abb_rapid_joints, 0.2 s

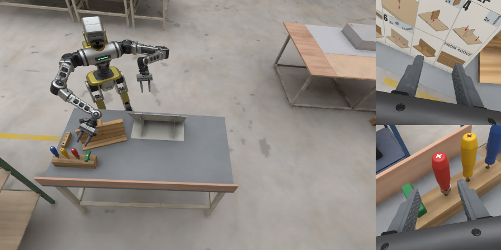R joints 96 30 -122 72 44 -83 -66, 629 -369 191, 45 -75 -49, -85 -52 1, 53. L joints 87 54 -70 118 -107 81 43, 489 168 306, 54 -20 -82, -34 -94 0, 42. Torso joints 422. Base. Camera 1573 -283 1437, -47 39 -79, 53 84 10
T_ROB_R: MoveAbsJ [95.8,30.2,-121.6,72.3,43.9,-82.9,-65.7], vmax, fine, tool0;
T_ROB_R: g_MoveTo 53.0;
T_ROB_L: MoveAbsJ [87.4,53.5,-70.2,117.8,-107.4,80.7,43.3], vmax, fine, tool0;
T_ROB_L: g_MoveTo 41.8;
Set_torso [421.9];
Set_base [0.0,0.0,0.0];

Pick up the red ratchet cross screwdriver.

T_ROB_R: MoveAbsJ [93.6,28.0,-121.2,65.6,44.3,-83.5,-64.9], vmax, fine, tool0;
Set_base [-0.1,0.0,0.0];
